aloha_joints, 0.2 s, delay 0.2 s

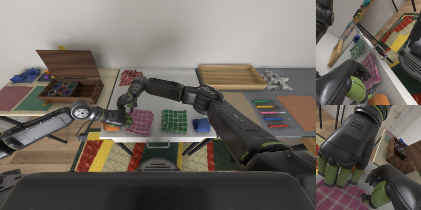R joints 68 -2 -85 68 85 -55 -24, 423 183 823, -7 -2 -100, 1 100 -2, 29, tips 15 25 124, 21 69 125, 4 68 125, -12 69 122, -27 71 110. L joints 29 69 -52 125 85 -51 -52, 329 187 826, 17 -3 -99, 1 100 -2, 28, tips 15 -26 124, 21 -68 125, 4 -69 125, -12 -68 122, -28 -71 109. Torso joints 401. Base. Head 0 55. Camera 95 3 1362, 57 0 -82, 0 -100 0
[0.509, 1.200, -0.905, 2.189, 1.484, -0.887, -0.903, 0.29, 0.015, -0.026, 0.124, 0.021, -0.068, 0.125, 0.004, -0.069, 0.125, -0.012, -0.068, 0.122, -0.028, -0.071, 0.109, 1.182, -0.037, -1.487, 1.194, 1.478, -0.957, -0.413, 0.30, 0.015, 0.025, 0.124, 0.021, 0.069, 0.125, 0.004, 0.068, 0.125, -0.012, 0.069, 0.122, -0.027, 0.071, 0.110, 0.401, 0.000, 0.000, 0.000, -0.002, 0.961]

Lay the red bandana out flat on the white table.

[0.562, 1.220, -0.874, 2.240, 1.502, -0.957, -0.835, 0.30, 0.015, -0.026, 0.124, 0.021, -0.069, 0.125, 0.004, -0.069, 0.125, -0.013, -0.068, 0.122, -0.028, -0.071, 0.109, 1.223, -0.024, -1.466, 1.233, 1.498, -0.976, -0.381, 0.30, 0.015, 0.025, 0.124, 0.021, 0.069, 0.125, 0.004, 0.068, 0.125, -0.012, 0.069, 0.122, -0.027, 0.071, 0.110, 0.400, 0.000, 0.000, 0.000, -0.004, 0.961]
